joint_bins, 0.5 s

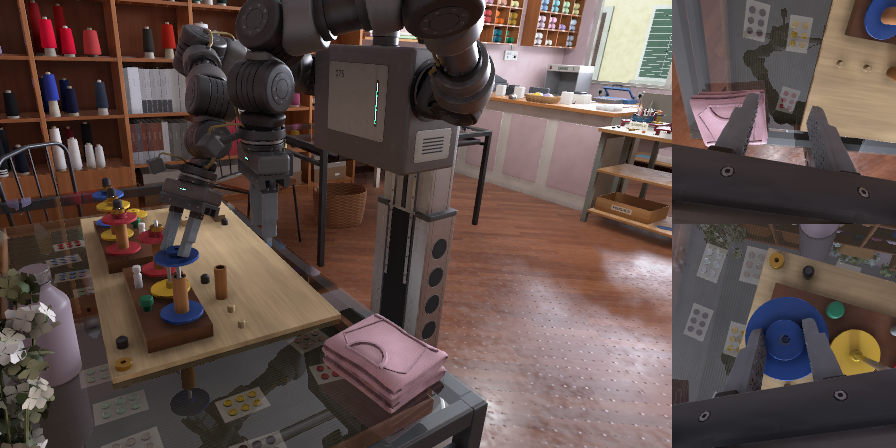R joints 100 -7 -112 78 -57 -11 -26, 611 82 189, 43 18 -89, 39 -92 0, 35. L joints 121 32 -122 103 -70 22 -32, 528 268 282, 0 0 -100, -18 -98 0, 47. Torso joints 757. Base. Camera 855 878 548, -57 -74 -36, -80 60 4

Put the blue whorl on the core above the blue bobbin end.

114 127 121 123 138 118 123 59 128 128 128 128 128 128 128 108 128 128 128 128
